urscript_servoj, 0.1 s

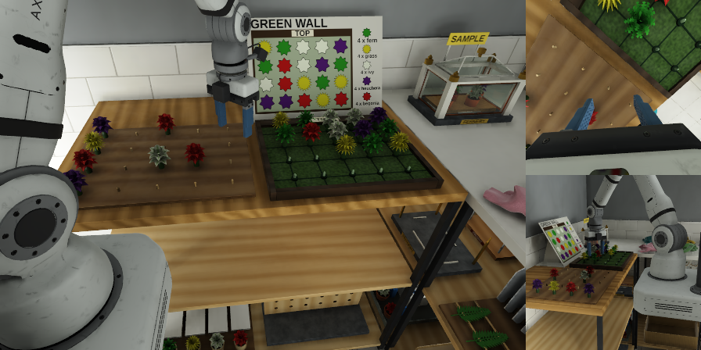R joints 30 26 116 -1 38 13, 464 -240 119, 0 -1 -100, -68 -73 1, 68. Torso joints 512. Base. Camera -199 -246 499, 78 -7 -62, -8 -100 2
servoj([0.5319, 0.4475, 2.0164, -0.0157, 0.6712, 0.2263])
rq_move(98)
set_torso([0.512])
set_base([0.000, 0.000, 0.0000])

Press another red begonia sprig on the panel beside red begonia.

servoj([0.4350, 0.4191, 2.0908, -0.0082, 0.6288, 0.3170])
set_base([0.000, 0.000, -0.0001])
